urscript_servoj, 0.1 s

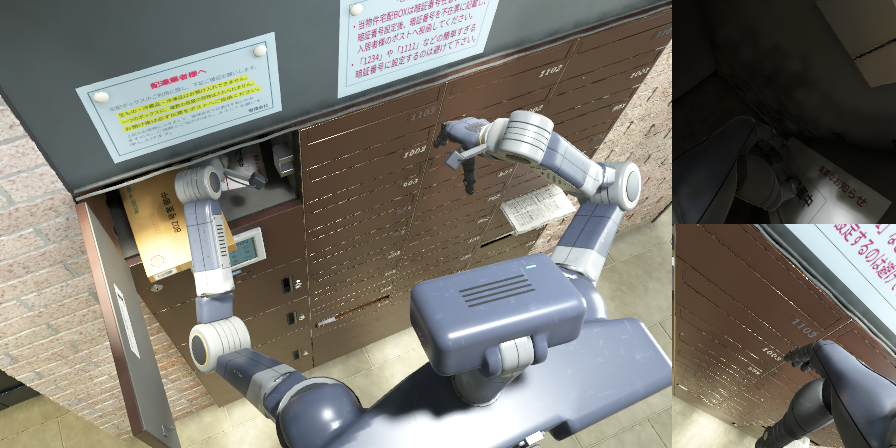R joints 50 99 -39 107 81 -115 51, 426 -210 1428, 0 0 -100, 100 0 0, 96, tips 15 -12 123, 21 106 124, 4 106 125, -13 107 122, -28 104 102. L joints 21 65 -33 63 56 -56 -23, 735 135 1295, 42 -24 -88, -73 48 -48, 25, tips 15 -30 123, 21 -69 125, 4 -69 125, -12 -70 122, -28 -72 109. Torso joints 787. Camera -76 269 2338, 45 -21 -87, -40 -92 2
servoj([0.8668, 1.7246, -0.6835, 1.8703, 1.4121, -2.0154, 0.8860]) # right
rq_move(0) # right
set_thumb([0.015, -0.012, 0.123]) # right
set_index([0.021, 0.106, 0.124]) # right
set_middle([0.004, 0.106, 0.125]) # right
set_ring([-0.013, 0.107, 0.122]) # right
set_little([-0.028, 0.104, 0.102]) # right
servoj([0.3695, 1.1321, -0.5682, 1.0950, 0.9690, -0.9845, -0.3959]) # left
rq_move(190) # left
set_thumb([0.015, -0.030, 0.123]) # left
set_index([0.021, -0.069, 0.125]) # left
set_middle([0.004, -0.069, 0.125]) # left
set_ring([-0.012, -0.070, 0.122]) # left
set_little([-0.028, -0.072, 0.109]) # left
set_torso([0.787])

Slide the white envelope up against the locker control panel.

servoj([0.8660, 1.7253, -0.6844, 1.8683, 1.4112, -2.0147, 0.8849]) # right
servoj([0.4139, 1.0667, -0.5793, 1.2390, 0.9331, -1.0386, -0.3336]) # left
rq_move(163) # left
set_thumb([0.016, -0.019, 0.125]) # left
set_ring([-0.013, -0.071, 0.122]) # left
